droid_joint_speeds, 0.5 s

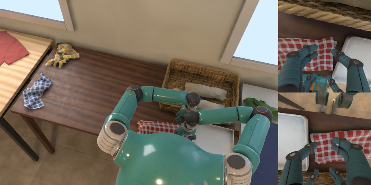R joints 87 42 -89 128 71 -76 6, 288 -58 821, -1 2 -100, -17 98 2, 36, tips 0 -27 146, 12 27 147, -12 26 147. L joints 79 20 -69 92 -111 93 3, 398 -46 824, -1 2 -100, 15 -99 -2, 36, tips 0 27 146, 12 -26 147, -12 -26 146. Torso joints 467. Base. Camera -325 37 2050, 56 15 -81, 28 -96 2

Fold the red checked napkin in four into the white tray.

[-0.08, -0.04, -0.07, -0.07, -0.12, 0.04, -0.01, 0.72, 0.000, 0.000, 0.000, 0.000, 0.000, 0.000, 0.000, 0.000, 0.000, -0.07, -0.03, -0.07, -0.06, -0.07, -0.09, -0.02, 0.71, 0.000, 0.000, 0.000, 0.000, 0.000, 0.000, 0.000, 0.000, 0.000, 0.000, 0.000, 0.000, 0.000]
